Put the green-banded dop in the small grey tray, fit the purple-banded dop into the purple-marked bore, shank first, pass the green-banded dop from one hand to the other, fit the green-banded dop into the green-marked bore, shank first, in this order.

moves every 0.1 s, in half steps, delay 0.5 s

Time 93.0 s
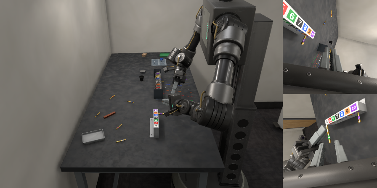C530 R534666522466567434504571570026e566657622 L522672516451531581489405530005e556618406

R495508493
hold
hold
R500500500500500500474
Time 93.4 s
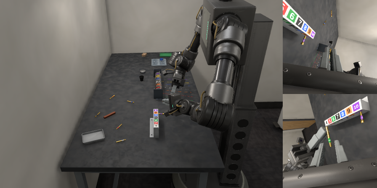C530 R532670518466568435506571570026e569659619 L522672516451531581489405530005e556618406

hold
hold
hold
hold
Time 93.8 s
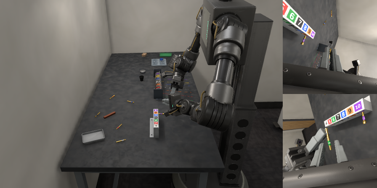C530 R531672516465567435506571570026e571660619 L522672516451531581489405530005e556618406

hold
hold
hold
L500500500500500500519
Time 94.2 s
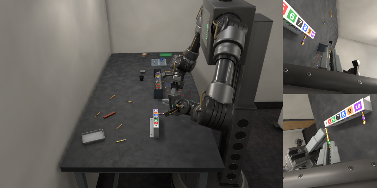C530 R531672516465567435506571570006e571660619 L522672516451531581489405530005e556618406

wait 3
L508496490
L518490470
L529492448497500502500
L533504428493500505500e529454465
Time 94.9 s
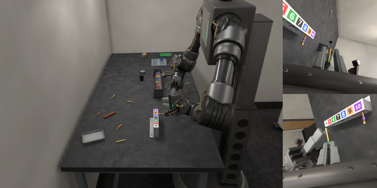C530 R531672516465567435506571570006e571660619 L522672516451531581489405530024e556618406

R503506493506500501500 L530528418489498508500
R501520484512502504500 L521556415482498513500
R502536472523504506500 L515572416479498515500
R502550462533504509500 L511574421479496515500
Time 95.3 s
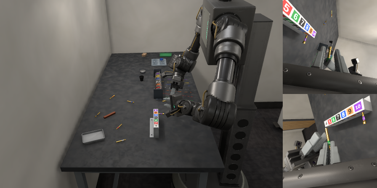C530 R531672517466567435506571570006e571660619 L524671512451532581489405530024e558616404

R503558456537504511500 L510564434482496513500
R502564457539504510500 L507546454485498510500
R499566464533504509500 L503526473
R499572474525502507500 L502510489496500501500
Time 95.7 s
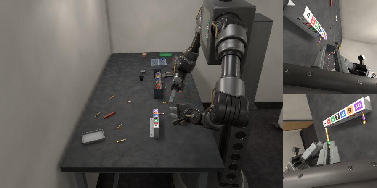C530 R531676513463572441505565576006e570659615 L530680494447537577496409541024e565609398

R491572487515500504500
R483562497 L500500503
R478544501502500499500
R475522503
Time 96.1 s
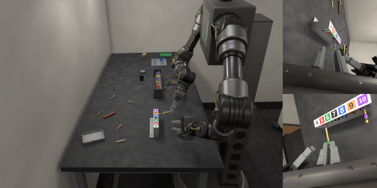C530 R532687505457581460504546589006e557654606 L531690484444540572502413550024e568611398

R481508501
hold
R498500501
hold
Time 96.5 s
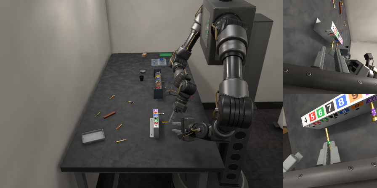C530 R529701503455583468503537593006e551649598 L531691483444541572502414551024e568611398

hold
R496500501
R493502500
R490502500
R493500500
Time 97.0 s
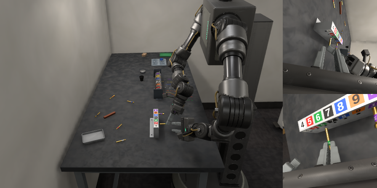C530 R526703503455583468504537593006e550649598 L531691483444541572502414551024e568611398

R493498500
R493500500
hold
hold
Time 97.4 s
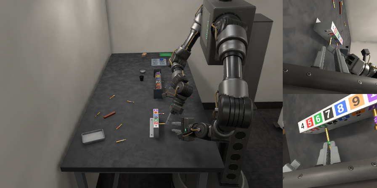C530 R525703503455583468504537593006e550649598 L531691483444541572502414551024e568611398

hold
R493500500
R486500500
R481500501
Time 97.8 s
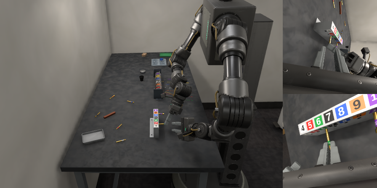C530 R523703503455583468504537593006e549649597 L531691483444541572502414551024e568611398

R484500502
R486500500
R490498500
R494498502
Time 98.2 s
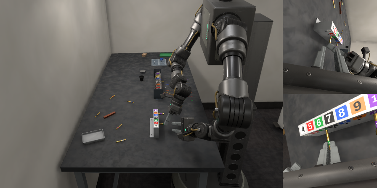C530 R523703503455583468504537593006e549648597 L531691483444541572502414551024e568611398

hold
hold
R496498501
R498498501498502501521
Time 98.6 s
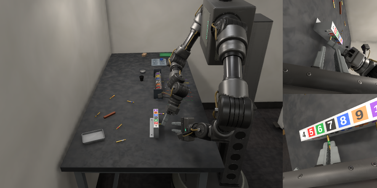C530 R519703503455584468503537593006e549648597 L531691483444541572502414551024e568611398

hold
hold
hold
R503498500 L502496499
R509486506 L503482498
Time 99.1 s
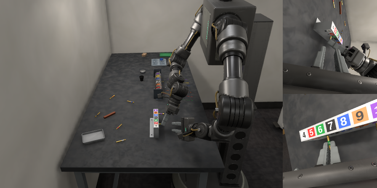C530 R519703503456584468503537593006e549648597 L532691483444541572502414551024e568611398

R518470512 L505468494
R524454517 L508454490
R527444518 L509448489
R526436513 L507454493
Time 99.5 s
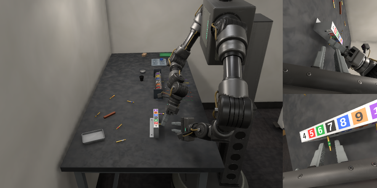C530 R519703503455583468504538593027e549648598 L531691483444541572502414551024e568610398

R522436507 L505468494
R514446502 L502484496
R510464500
R504482499
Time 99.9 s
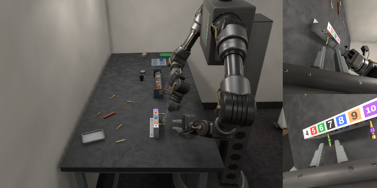C530 R522698505455583468504538593027e550649600 L532685482444541572502414551024e569606395

hold
hold
hold
hold
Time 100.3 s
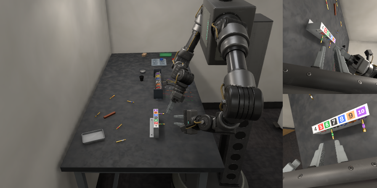C530 R527684507455583468504538592027e558654599 L534678480444541571502414551024e571599393

hold
hold
hold
L501498502
hold
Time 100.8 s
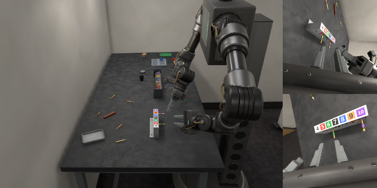C530 R527683507455583468504538593027e558654599 L533678480444541572502414551024e571600393

hold
L500500500
hold
hold
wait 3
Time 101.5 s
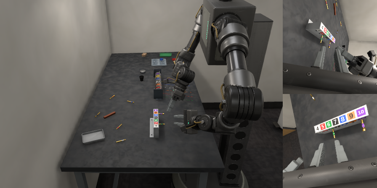C530 R527683507455583468504538593027e558654599 L534678480444541572502414551024e571599393

hold
hold
hold
hold
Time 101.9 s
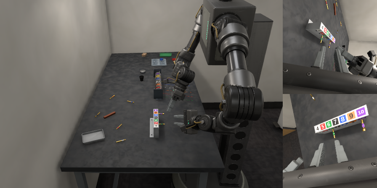C530 R527683507455583468504538593027e558654599 L534678480444541572502414551024e571599393

done
